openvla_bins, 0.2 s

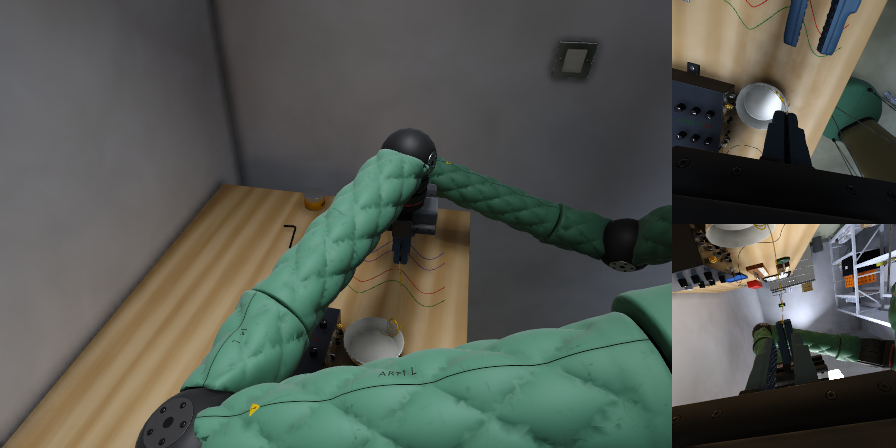R 138 9 930, -19 69 -70, 98 9 -17, 18. L 120 59 862, 3 80 60, 98 9 -17, 3. Camera 758, -2 -81 -59

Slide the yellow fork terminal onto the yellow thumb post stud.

124 142 113 128 128 128 42 128 128 128 128 128 128 0
